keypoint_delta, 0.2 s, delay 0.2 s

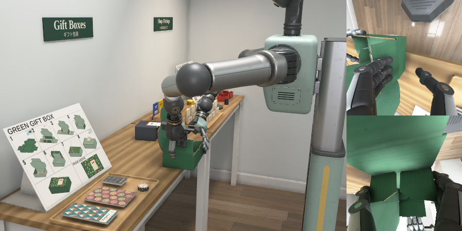R 93 592 1708, -30 70 -64, 91 1 -42, 126, tips 0 -84 140, 23 64 146, 0 69 148, -23 69 148. L 21 525 1475, 6 90 43, -30 43 -85, 50, tips 0 34 145, 23 -33 147, 0 -33 147, -23 -33 146. Base. Camera 1408, 0 25 97, 100 -2 0

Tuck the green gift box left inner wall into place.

R499501500506500497497499501t500515507i500486502m500497501r500496501 L506501498507497513501496504t500500500i500500500m500501500r500500500 B500500500
